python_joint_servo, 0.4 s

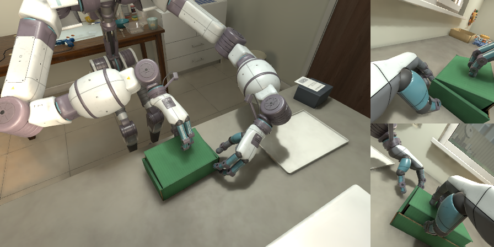R joints 75 38 -68 122 11 -89 73, 686 -54 885, 23 -3 -97, 97 -5 23, 48, tips 22 25 153, 30 93 154, 6 94 155. L joints 80 28 -59 63 111 -63 -17, 801 29 828, -49 -51 -71, -71 70 -1, 51, tips 21 -22 153, 30 -93 154, 6 -93 154. Torso joints 456. Base. Camera 1101 -300 1420, -61 39 -69, 58 82 -5
right.servo_j([1.302, 0.656, -1.189, 2.125, 0.195, -1.545, 1.271])
right.gripper.move(0.048)
right.move_thumb(0.022, 0.025, 0.153)
right.move_index(0.030, 0.093, 0.154)
right.move_middle(0.006, 0.094, 0.155)
left.servo_j([1.403, 0.488, -1.038, 1.094, 1.937, -1.103, -0.299])
left.gripper.move(0.051)
left.move_thumb(0.021, -0.022, 0.153)
left.move_index(0.030, -0.093, 0.154)
left.move_middle(0.006, -0.093, 0.154)
torso.move(0.456)
base.move(0.000, 0.000, 0.000)

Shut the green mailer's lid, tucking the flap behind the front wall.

right.servo_j([1.328, 0.626, -1.122, 2.037, 0.455, -1.588, 1.193])
right.gripper.move(0.046)
right.move_thumb(0.022, 0.026, 0.153)
right.move_index(0.030, 0.094, 0.154)
right.move_middle(0.005, 0.092, 0.155)
left.move_index(0.030, -0.092, 0.154)
left.move_middle(0.006, -0.092, 0.154)
